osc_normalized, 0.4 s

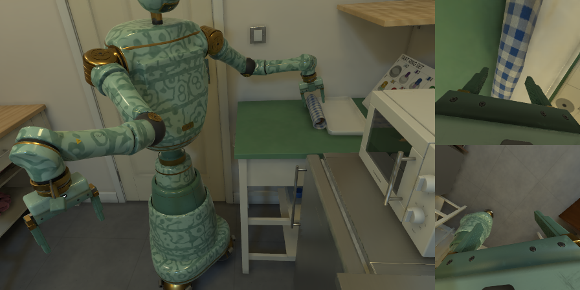R 408 -549 1016, 0 0 -100, 0 -100 0, 110. L 345 666 896, 20 15 -97, 78 57 25, 79. Base. Camera 976 -632 1478, -63 60 -50, 72 70 -7

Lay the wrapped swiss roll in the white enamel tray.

[0.000, 0.000, 0.000, 0.000, 0.000, 0.000, -1.00, 0.050, 0.036, -0.225, 0.021, -0.033, -0.009, -0.44, 0.000, 0.000, 0.000]
